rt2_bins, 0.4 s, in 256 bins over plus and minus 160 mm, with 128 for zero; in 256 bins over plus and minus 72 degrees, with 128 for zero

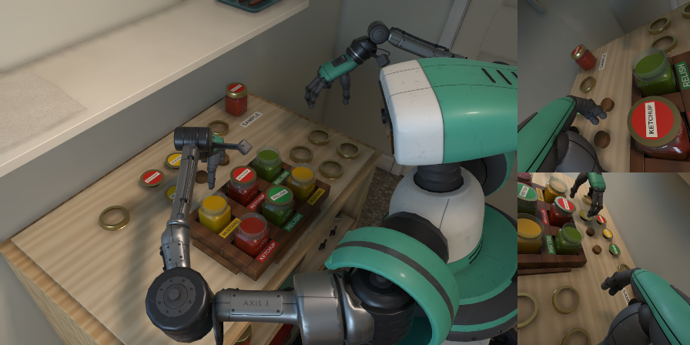R 464 -333 187, 0 0 -100, 70 71 0, 89, tips 15 -6 125, 24 99 126, 6 99 126, -10 40 66, -22 39 59. L 576 33 119, 2 -4 -100, -50 87 -5, 82, tips 15 2 124, 24 -95 125, 6 -95 125, -10 -40 66, -21 -39 60. Base. Camera 76 574 812, 41 -60 -69, -80 -59 4

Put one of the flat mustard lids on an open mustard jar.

0 128 128 128 128 128 128 18 128 128 128 128 128 128 128 128 128 128 128 128 128 128 128 175 163 93 128 128 128 39 128 128 128 128 128 128 128 128 128 128 128 128 128 128 128 128 128 128
